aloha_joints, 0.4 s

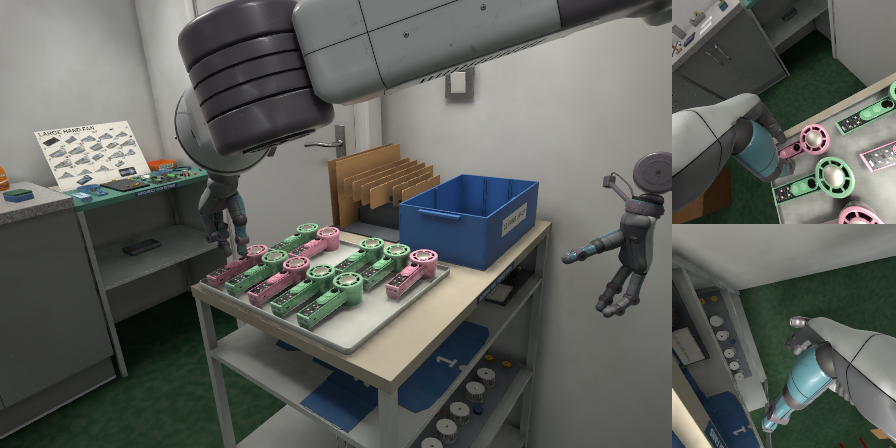R joints -17 13 -5 137 26 -97 142, 302 -120 789, 39 72 -58, -41 -42 -81, 119, tips 21 -14 152, 30 130 154, 6 130 155. L joints 80 55 -79 76 62 -62 45, 786 458 895, -24 -5 -97, -92 -30 24, 18, tips 21 -32 153, 23 -85 155, 9 -54 93. Torso joints 540. Base. Camera -59 763 1237, 78 -53 -33, -58 -81 -7
[1.391, 0.953, -1.385, 1.331, 1.076, -1.077, 0.780, 0.15, 0.021, -0.032, 0.153, 0.023, -0.085, 0.155, 0.009, -0.054, 0.093, -0.298, 0.230, -0.095, 2.395, 0.458, -1.686, 2.478, 1.00, 0.021, -0.014, 0.152, 0.030, 0.130, 0.154, 0.006, 0.130, 0.155, 0.540, 0.000, 0.000, 0.000]

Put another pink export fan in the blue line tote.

[1.348, 0.927, -1.381, 1.286, 1.059, -1.028, 0.786, 0.15, 0.021, -0.032, 0.153, 0.022, -0.085, 0.155, 0.009, -0.054, 0.093, -0.299, 0.231, -0.095, 2.396, 0.458, -1.685, 2.478, 1.00, 0.021, -0.014, 0.152, 0.030, 0.130, 0.154, 0.006, 0.130, 0.155, 0.540, 0.000, 0.000, 0.000]
